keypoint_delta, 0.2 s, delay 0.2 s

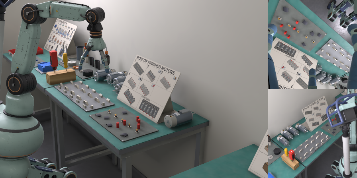R -181 583 1810, 0 100 0, -66 0 75, 142, tips 0 -82 147, 71 41 147, -71 41 147. Base. Camera 1722, 0 36 93, 100 0 0

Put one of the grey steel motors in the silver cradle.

R501500501499500499499500499 B533557453
